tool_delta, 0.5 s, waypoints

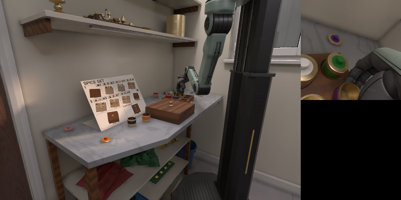R 294 353 1529, 0 100 0, -24 0 97, 47, tips 19 22 149, 31 88 150, 8 87 150, -14 52 67. Base. Camera 402, 0 27 96, 100 0 0

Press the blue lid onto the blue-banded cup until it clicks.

R480513468500500506512t500495500i500506500m500508500r500497507 B500500500
